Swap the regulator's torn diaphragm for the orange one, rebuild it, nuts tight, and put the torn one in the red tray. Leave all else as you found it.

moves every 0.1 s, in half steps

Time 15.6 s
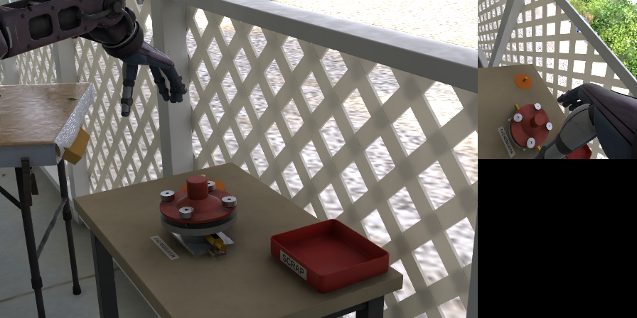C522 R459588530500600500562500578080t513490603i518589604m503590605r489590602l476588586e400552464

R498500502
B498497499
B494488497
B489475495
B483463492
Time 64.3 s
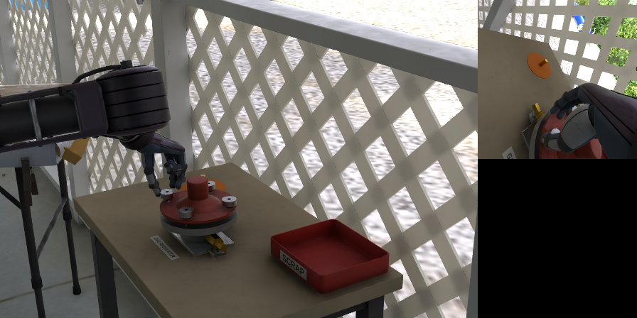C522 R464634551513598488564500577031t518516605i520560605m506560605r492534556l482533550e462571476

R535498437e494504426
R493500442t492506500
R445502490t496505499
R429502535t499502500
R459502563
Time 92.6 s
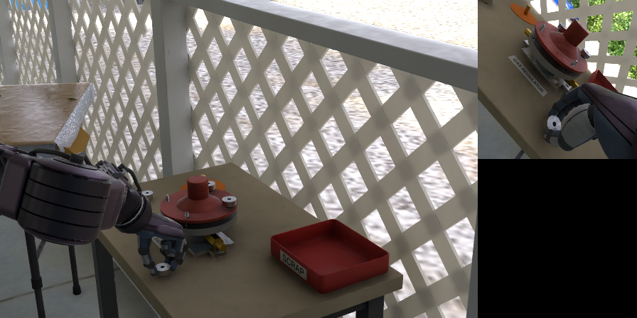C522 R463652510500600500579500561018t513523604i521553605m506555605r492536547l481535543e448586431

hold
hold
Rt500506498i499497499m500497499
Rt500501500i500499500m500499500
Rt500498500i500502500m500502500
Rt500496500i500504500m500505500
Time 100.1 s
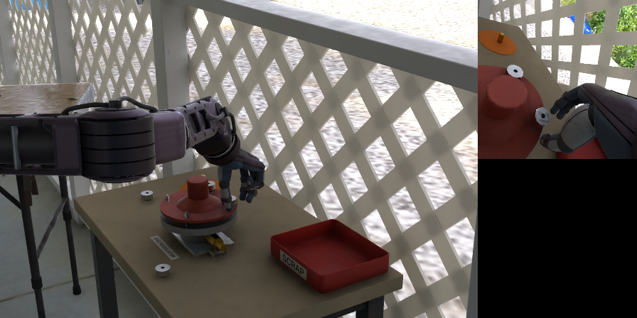C522 R495635534500600500564500577031t513517605i520560605m506561605r492534556l482533550e459578453

R429496535e505494517
R457498565e513484550
R499500561i500491499
R547498514i500497500m500495499
R565498466i500499500m500499500
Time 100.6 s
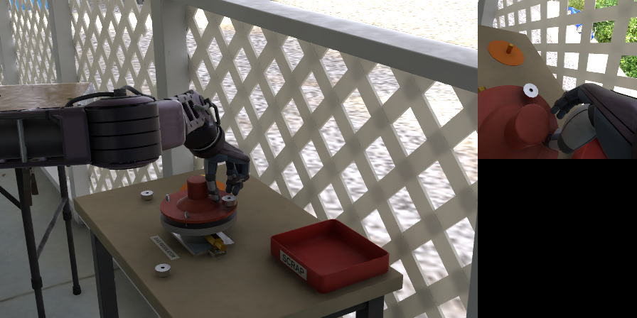C522 R491634543500600500564500577029t513518604i520560605m506561605r492534556l482533550e461576461

R533500437i500501500
R493500440t494505500i500501500
R447500487t496504500
R429498535t499501500
R457498565
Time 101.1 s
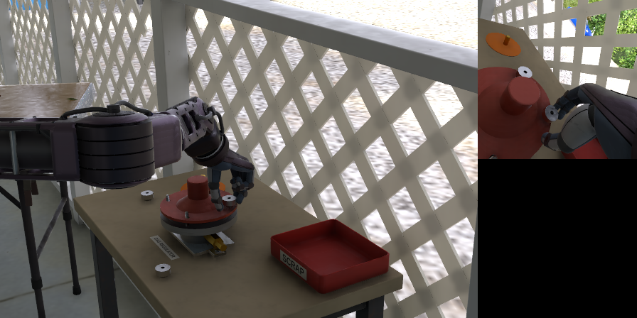C522 R490634536501600500565499576035t513518604i520568606m505564606r492534556l482533550e459578453

R494500564i500491499e515484560
R516498540i500498500m500495499e510486541
Rm500499499e503492516
R502500502
Rm500501500
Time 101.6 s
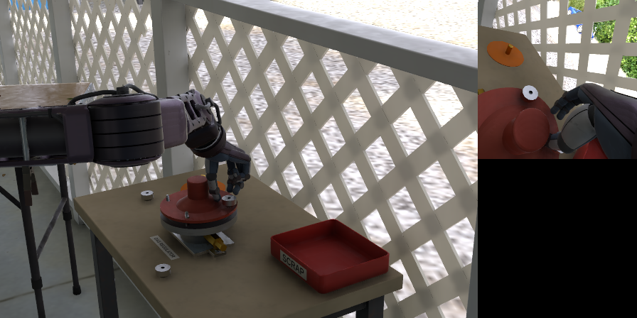C522 R490634544500600500564500577029t513518604i520560605m505560605r492534556l482533550e461576462

hold
R514498487
R544498461
R544500441
R514500432
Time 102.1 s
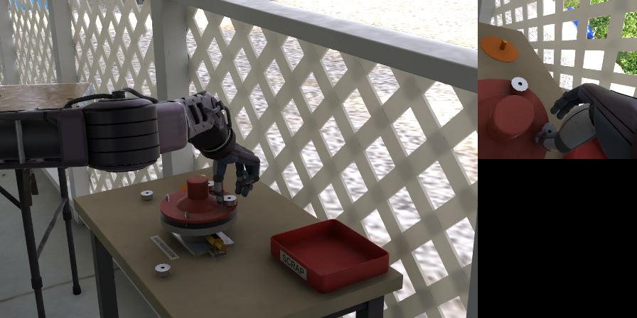C522 R494634539500600500564500577035t520512605i520560605m505561605r492534556l482533550e460577458

R470500461t492507499
R431498513t498503500
R441496554t500501500
R476498570i501492499
R525498538m501493499e512492544
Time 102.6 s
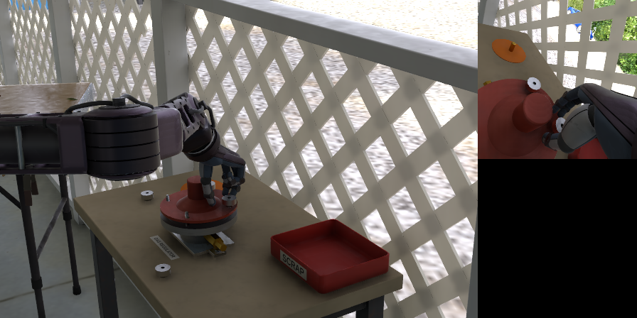C522 R487634541500600500564500576030t513519604i520561605m505563606r492534556l482533550e460577458

R563498486i500499500m500497500e501494504
R553500447m500499500
R514500432
R469500463t492507499
R432500515t498502500
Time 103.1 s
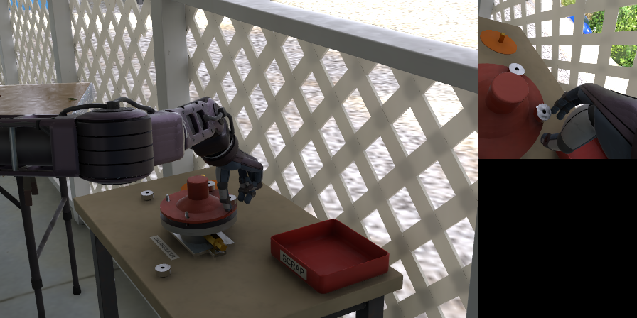C522 R493634533500600500564500576030t513518604i520560605m505560605r492534556l482533550e459577452

R441498554
R478498567i501492499
R523498538
R563498488
R553500447
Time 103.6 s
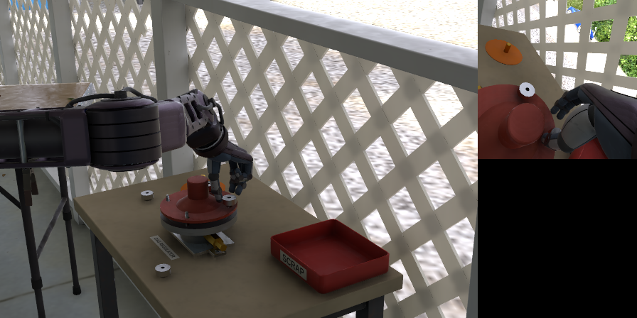C522 R492634542500600500564500577031t517516605i520560605m505560605r492534556l482533550e461577460

R516500432e483502440
R468500461t493507499
R432498515
R441498554t500501500
R476500570
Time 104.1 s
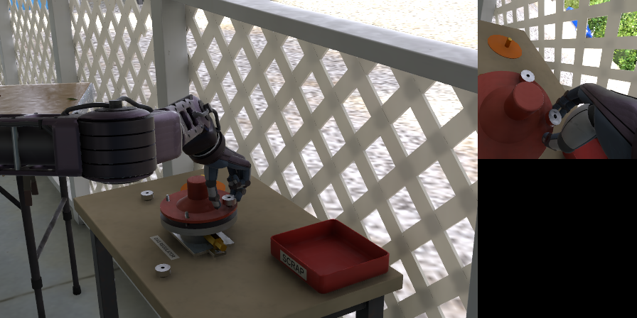C522 R488634537501600500565500576033t512519604i520564605m504566606r492534556l482533550e459577455

R523498538i500495500
R563498486i500499500
R553500447
R514500432
R469500463t492507499
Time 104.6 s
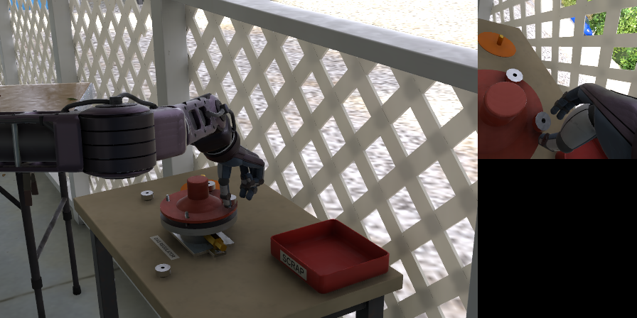C522 R495634535500600500564500576031t514517605i520560605m505560605r492534556l482533550e459577455

R432498515t498502499
R441496554e511490539
R476498570e515482560
R523498538i501495500
R563498486i500499500
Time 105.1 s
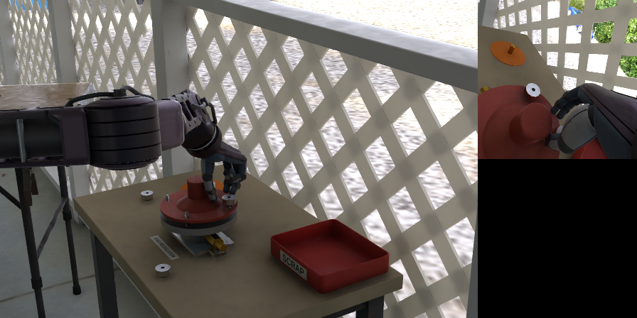C522 R489634543500600500564500577029t512519604i520560605m505561605r492534556l482533550e461576460

R553498447
R514500432t495502500
R469500463t493507500
R432500515t498502500
R443498553
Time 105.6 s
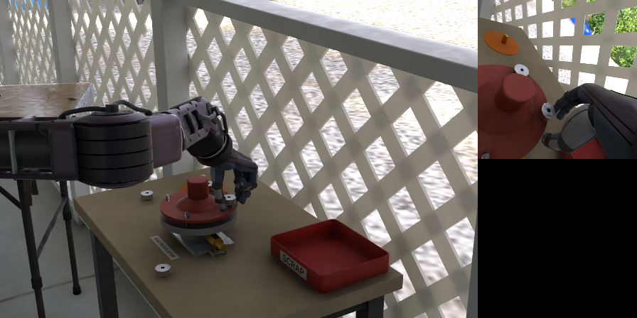C522 R491634534501600500565499576032t512519605i519567606m505560605r492534556l482533550e459578452

R478500567
R527500536
R563498486e501494504
R555498457
R517498460
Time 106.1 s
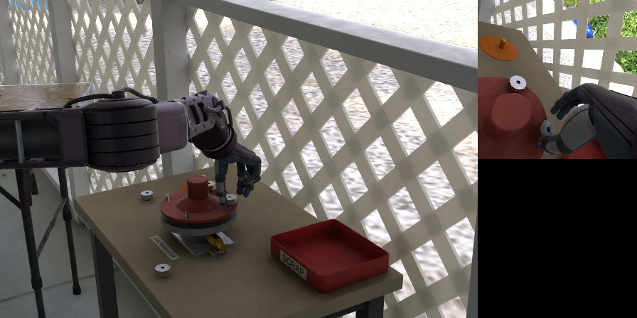C522 R495633539500600500564500576034t514514605i520560605m505560605r492534556l482533550e460576458

R479502486t498506499
R467500506t500502500
R474498513
Rt501500500
hold
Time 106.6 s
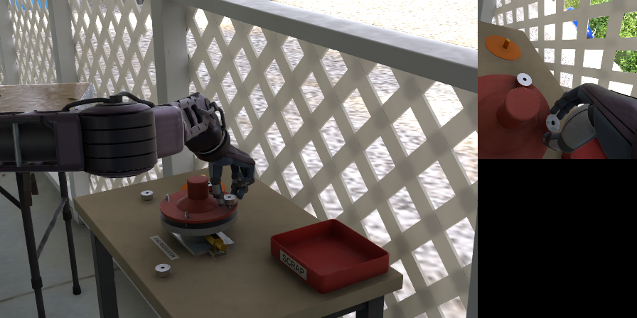C522 R491634538500600500564500577029t512519604i520560605m505560605r492534556l482533550e460577456

hold
R496500501t500504500i500495500m500495500
R496500503
Rt500504500i500495500m500495500
Rt500504500i500495500m500495500
R498500500t500499500i500499500m500495500
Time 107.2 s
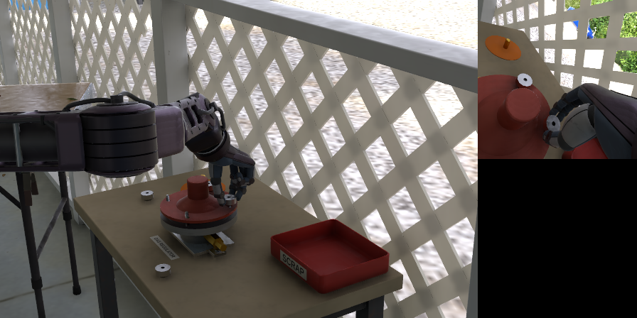C522 R491634538500600500564500577020t513521605i520555606m505554606r492534556l482533550e460577456

Rt500502499i500499499m500499499
Rt501507498i500497499m500498498r500500499l500500499
Rt501512498i499495499m500497498r500500497l501500498
Rt501509498i499496499
Rm500496499l501500498
Ri500495499r500500498l500500498
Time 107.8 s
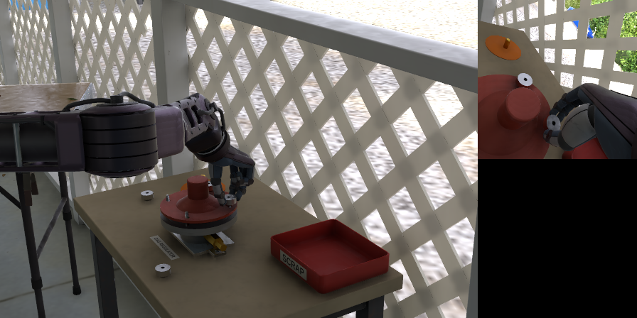C522 R491634538500600500564500577019t513523604i520555605m505554605r492534553l483533548e460577456

Rr500500498
Rr500500498l500500498
Rt501509498r500500498
Rr500500498l501501498
R498500500500492500500i499495498r500500498
R498500500500478500500m500495498r500501498l500501498
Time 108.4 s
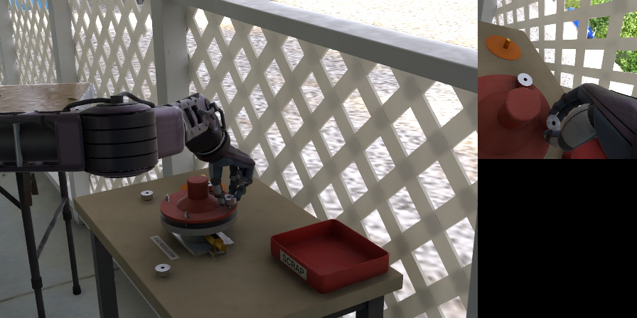C522 R491634538500600500563500577019t513523604i520555605m505554605r492533549l483534545e460577456

R498500500500466500500
R498498500500462500500t501510498
R498498500500470498500
R496494501500482498500i499494499r499501499l500501499
R496492501t501511497
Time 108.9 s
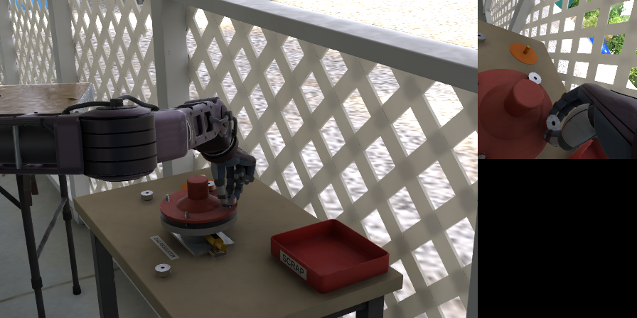C522 R491634538501600500543500590019t513523604i520555605m506554605r492534548l482534543e460577455

R498490500
R498488500r500501499
R498486500
R498486500
hold
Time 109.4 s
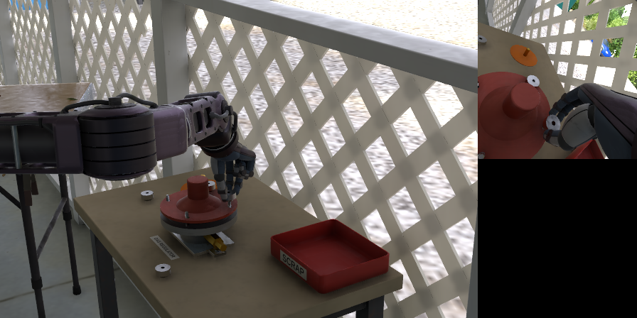C522 R491632538501600500542500591018t513523604i520555605m506554605r492536547l482535543e459577455

hold
hold
R506490501500502500500
R518486499500504500500
R538498499500508500500
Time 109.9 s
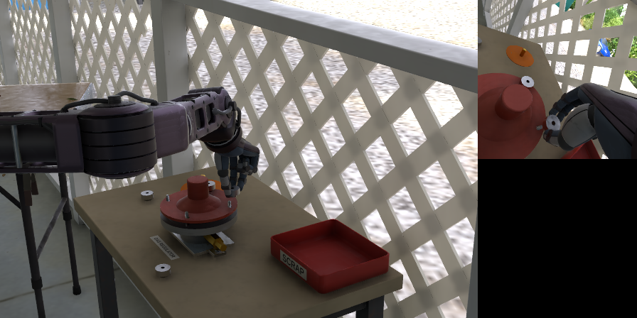C522 R494630538501600500544500590018t513523604i520555605m506554605r492536547l482535543e460576455

R555522498500512500500
R558554497500514500500e510510533
R549574499500516500500
R530578498500514498500
R512568500500510498500
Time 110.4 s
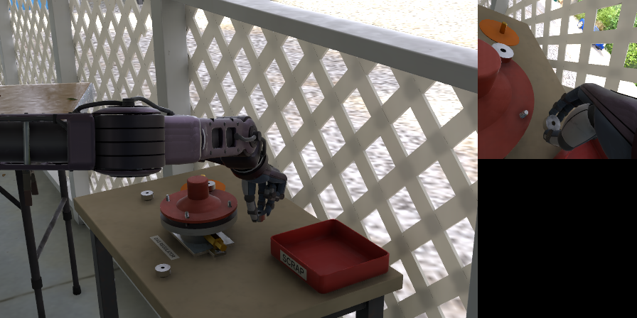C522 R505644538500600500553500585018t513523604i520555605m506554605r492536547l482535543e461579462

R502552498500506498500
R498538500
R498528500
R498520500
R498512498
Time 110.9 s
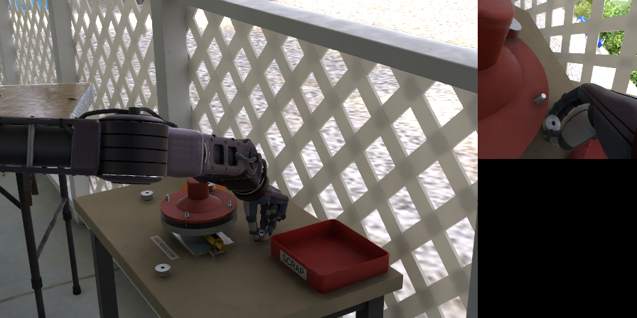C522 R505652538500600499555500584018t513523604i520555605m506554605r492536547l482535543e462583464

hold
hold
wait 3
R496500501
hold
Rt502511497i499493498
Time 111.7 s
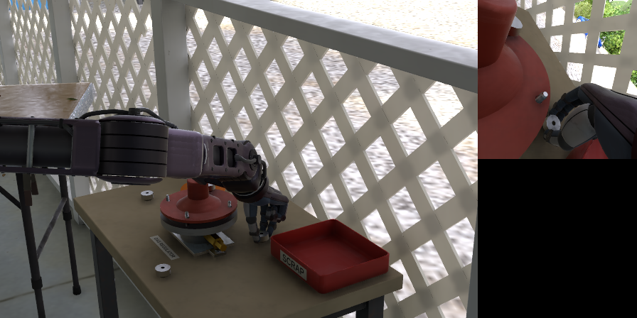C522 R505652538501600500555500584018t513523604i520555605m506554605r492536547l482535543e462583464

hold
hold
Rt501506499i499497499m500498499
Rt499500500i500501500m500500501
Rt500498500i500502500m500502500
Rt500496500i500504500m500504500
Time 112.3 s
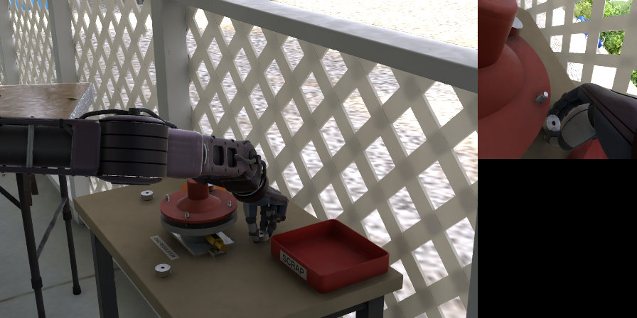C522 R505652538501600500555500584021t513522604i520556605m506555606r492536547l482535543e462583464

Rt500493500i500508500m500508499r500500501l500500501
Rr500498505l501497503
Rt500496500i500504500m500505500r500499504l500499503
Rr500499503l500499505
Rr500500502l500500504
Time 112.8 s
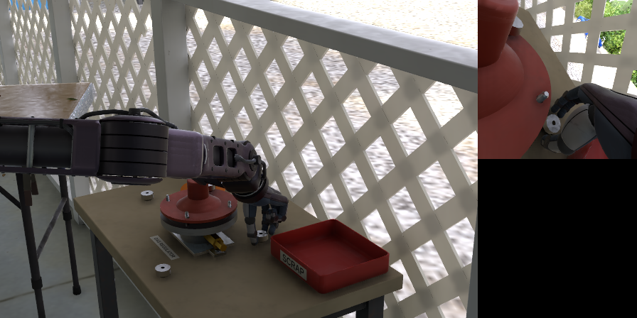C522 R505653538501600500555500584035t513515604i520563605m506563605r492534551l482534546e462583464

hold
Rr500500502l501499502
Rl500500501
Rr500500502
R498496498t500502500i500499500r500500502
R498480498t500501500m500499500
R496460501500504500500
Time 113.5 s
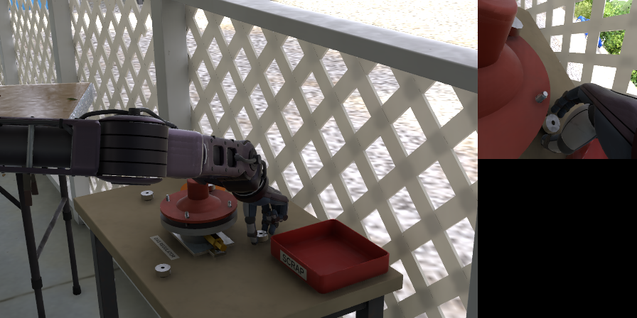C522 R505652537500600499555500584034t513516604i520563605m506563605r492534555l482533550e462583464

R492436503498516498500r500500501
R489424508495530497500
R486416513493538495500e499458504
R479418516493540495500e498454511
R470422524493540495500
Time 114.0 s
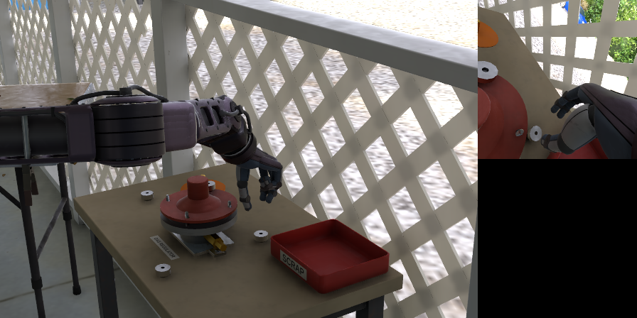C522 R503635539502600496572501569033t513516604i520562605m506562605r492534555l482533550e461575464

R463430529493540495500
R454438537493540495500
R447450542493540495500
R440466548493538497500e495460574
R436482552493538497500e490454587
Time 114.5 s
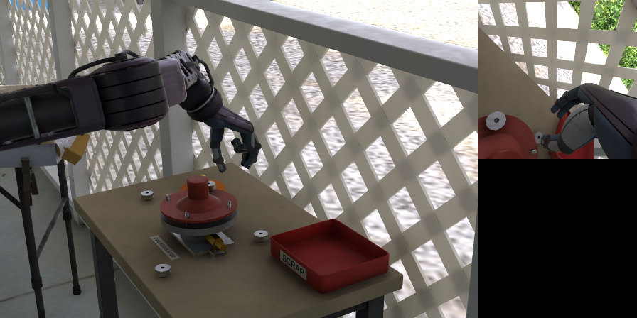C522 R493621548504599489591501542033t513516604i520562605m506562605r492534556l482533550e461566475

R438506550493540497500e482452599
R443528545493540495500e477460604
R461550530493534495500e478480590
R477562517495526497500e486506570
R491558506498516498500
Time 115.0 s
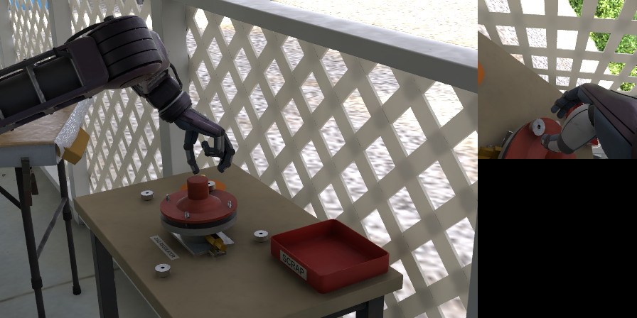C522 R482629556503598483599499514033t513516604i520562605m506562605r492534556l482533550e457559497

R496546501
R498526498
hold
hold
hold
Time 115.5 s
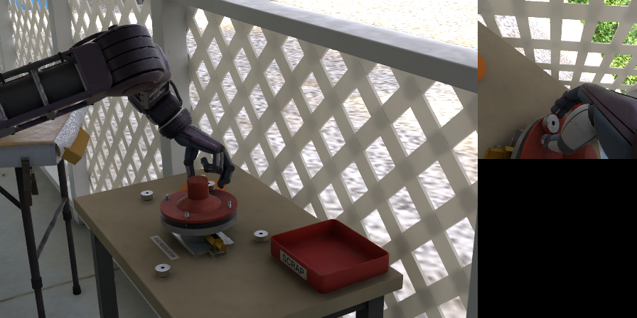C522 R481635557503598483599499511033t513516604i520562605m506562605r492534556l482533550e457562500

hold
R499498492t500501500i500499500
R497498482t500505499i499497499m500498499r500500499l501500500
R487498472t500501500i500499500m499500500r500499500
R476498478t500504500i500497500m500498500r500500499
R473498519t500499500i500501500m500501500r500500501e487482527
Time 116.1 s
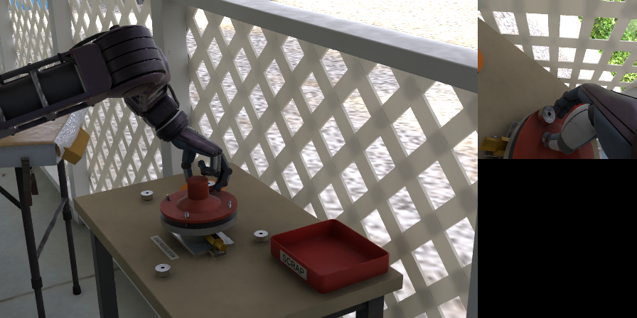C522 R480635552503598483599499511030t513519604i520562605m505562605r492534555l482533550e458562496

R483498564t500504500i500497500m500499500r500501500e474486568
R511496569t500499500i500495499
R538498540i500493499m500497500
R544498474i500499500m500496500
R525498426m500499500r500499500
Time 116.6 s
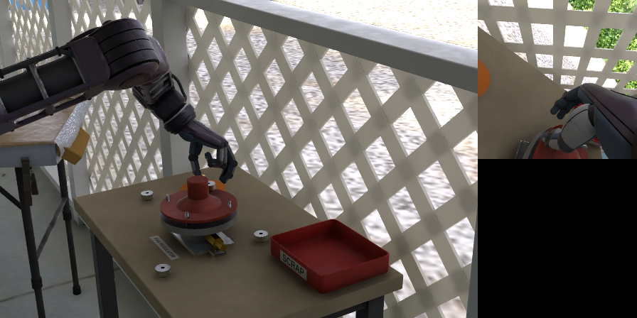C522 R484635561502598482599500511028t513519604i520559605m505561605r492534555l482533550e455562504

R483498428i500501500
R454500462t494504500e502484477
R452500529t496504500e486490535
R471500575
R510498573
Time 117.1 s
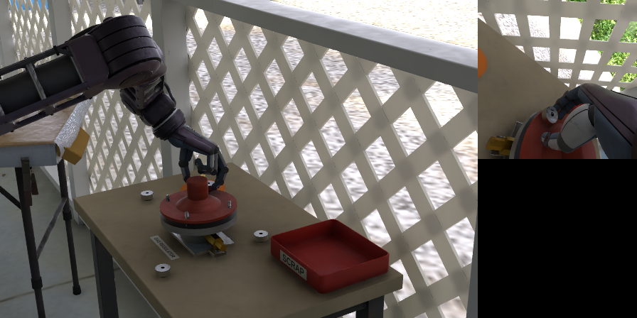C522 R479635556503598483599499511033t513518605i520565606m505563606r492533555l482533550e455560502

R538498538i500494500
R544498472i500499500
R525498426
R483498430e513482441
R456500461t492505499e502482477
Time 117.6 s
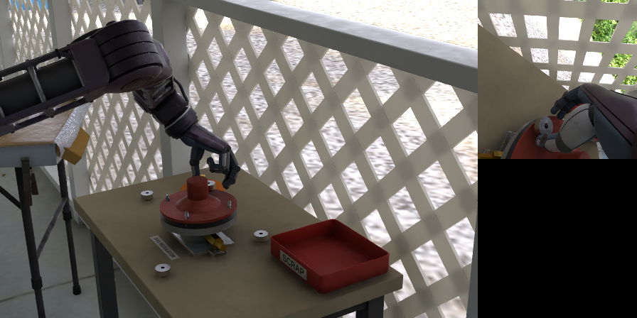C522 R484635553503598483599499511033t515515605i520560605m505561605r492533555l482533550e457560496

R450500527t497504499
R471500573
R510498573
R538498540i500493499
R544498472i500498500
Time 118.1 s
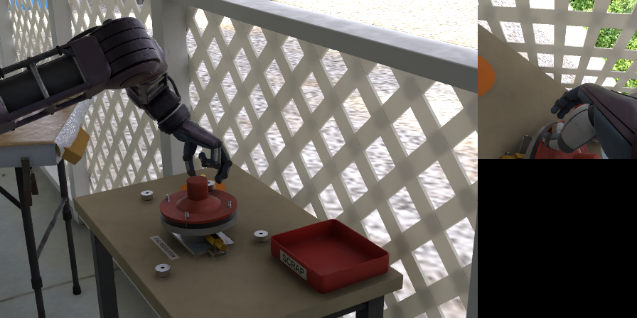C522 R482635562503598482599499511029t512519604i520561605m505561605r492533555l482533550e455561505

R525498426e518490434
R483498428e511480441
R456500461t492505500
R452498527t497504500
R471500573
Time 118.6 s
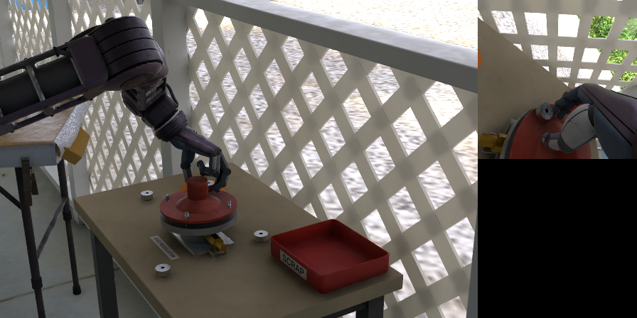C522 R479634552503598483599499511030t513518605i519562606m505561605r492533555l482533550e457559498

R510498573
R538500540t500499500
R542496474
R525498426e518490434
R483498430e511480441
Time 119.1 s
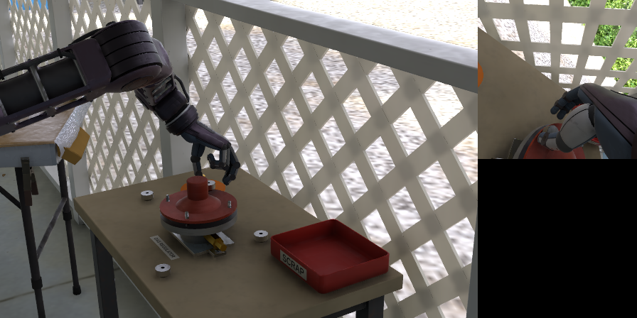C522 R484634557502599483599500511035t520513605i520560605m505561605r492533555l482533550e457561500

R456500461t495506499
R450498527t497505499
R471498573t499502500
R510498573t499500500
R538500540
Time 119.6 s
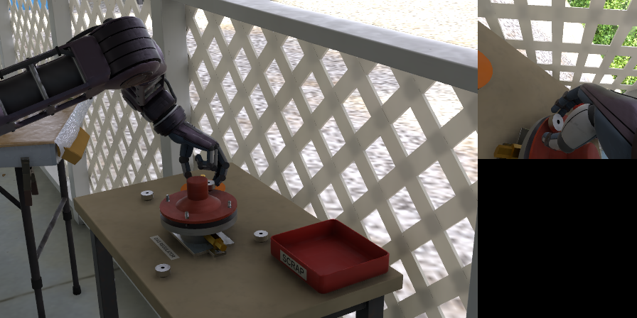C522 R479634560503598482599499511031t513519604i520561605m505564606r492533555l482533550e455561504

R544498474m501496499e511502472
R525498426m500499500e518488434
R483496430
R456500461t495505500
R452500527t496504499
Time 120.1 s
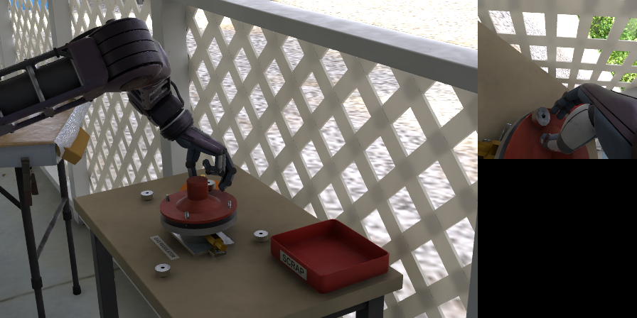C522 R481634551503599483599499511030t514517605i520560605m505560605r492533555l482533550e457559496

R471500575t499501500
R510498573
R537498544
R539498511
hold
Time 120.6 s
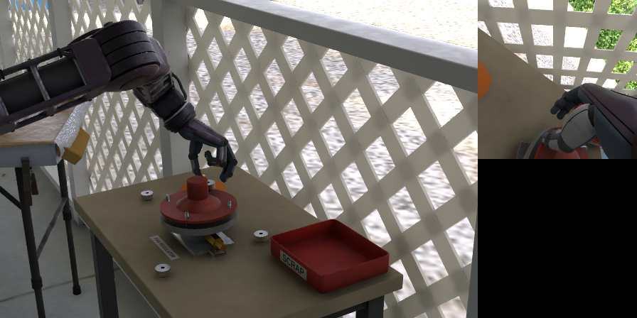C522 R484634562502598482599500511029t513518605i520560605m505561605r492533555l482533550e455562505

hold
hold
R496498503
R500498480e503490483
R505498440e513484447
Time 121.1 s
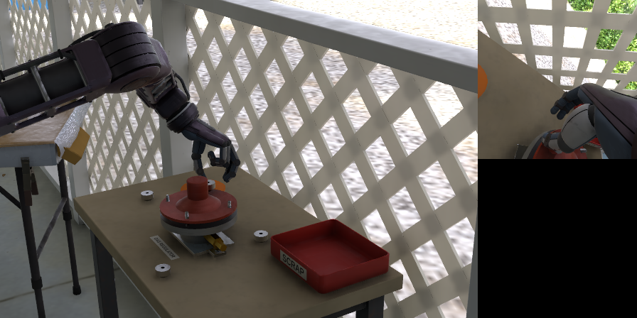C522 R484634562503598483599499511029t513518605i520560605m505560605r492533555l482533550e455562504

R492498424e516482432
R464500439t495502500e509484451
R452500491t494506499
R459498554t497503499
R490498577t499501500
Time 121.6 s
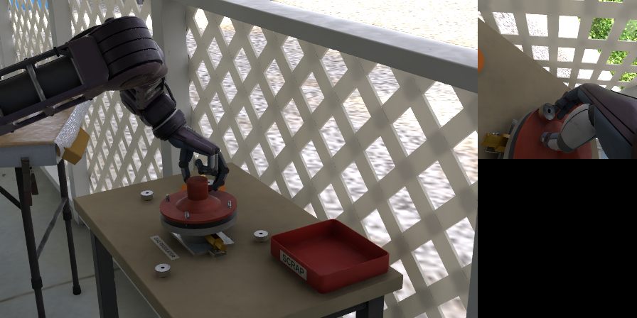C522 R479634554503598483599499511032t513518604i519565606m505560605r492533555l482533550e456559499

R526498562t499500500
R542498508
R538498444e516496446
R504498422e516484432
R466500439e508482454
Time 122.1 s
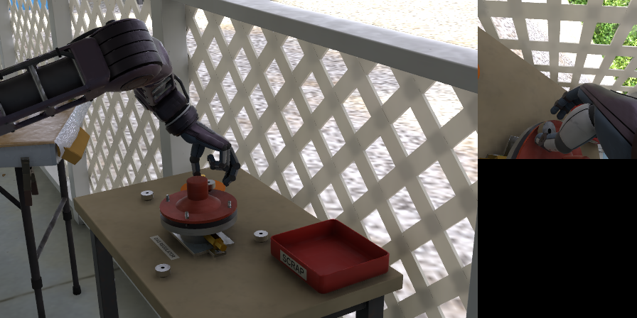C522 R484634555502598483599499511035t518513605i520560605m505561605r492533555l482533550e457560498

R452500495t494507499
R458500557t498502500
R490500577t500501500
R527500560
R544498506m501495499
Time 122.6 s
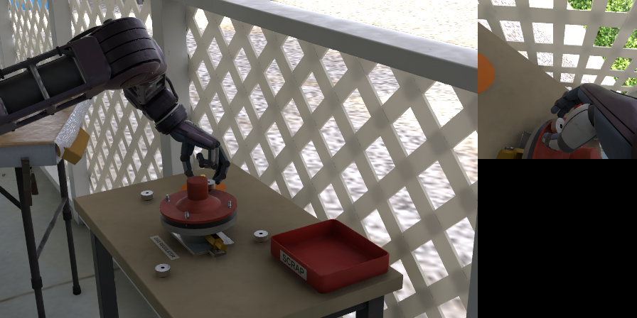C522 R480634562503598482599499511030t512519604i520561605m505562606r492533555l482533550e455561505

R538496444e516494446
R504496422e516482432
R464498439t495502500
R452500493t494507499
R458500557t498502500
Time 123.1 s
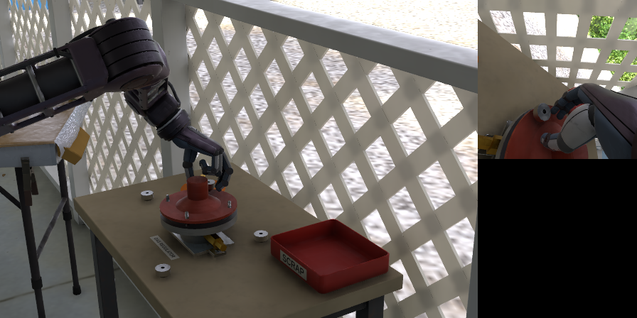C522 R480634551503599483599499511029t513518605i520560605m505560605r492533555l482533550e457559496

R490500579
R526500562
R544498506e504508497
R538498444e516494446
R504496422e516484432
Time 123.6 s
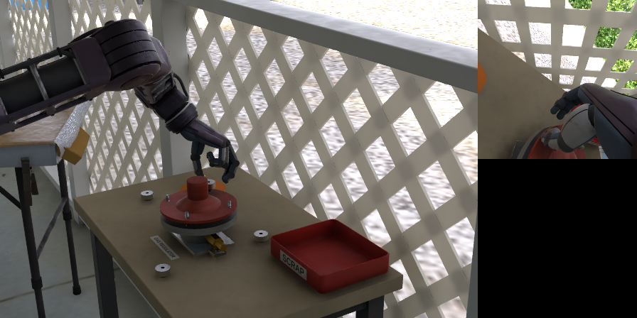C522 R484634559502599483599500511031t518516605i520560605m505560605r492533555l482533550e456561501

R464500439e509484450
R452500493t494507499e496492503
R460498556t499502499e484500556
R490498579
R526500562
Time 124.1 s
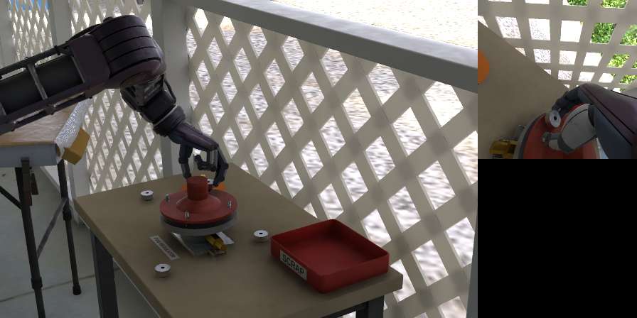C522 R479634559503598483599499511032t512519604i520563606m505565606r492533555l482533550e455560503

R542500506
R538498442
R504498422
R466498439t495502500e508482454
R452500495t494507500e494486503
